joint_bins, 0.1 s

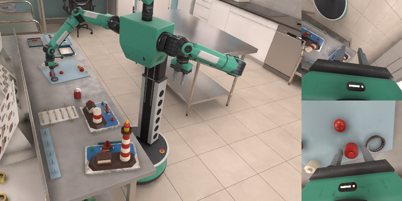R joints 33 88 -71 87 -90 52 -156, 389 -673 29, 0 0 -100, 42 91 1, 60. L joints 106 100 -78 134 -71 111 -143, 306 449 411, 0 -2 -100, 1 100 -2, 40. Torso joints 809. Base. Camera 1384 1017 1085, -68 -47 -56, -62 78 10

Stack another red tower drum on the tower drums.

128 128 128 128 128 128 128 47 128 128 128 128 128 128 128 93 128 128 128 128
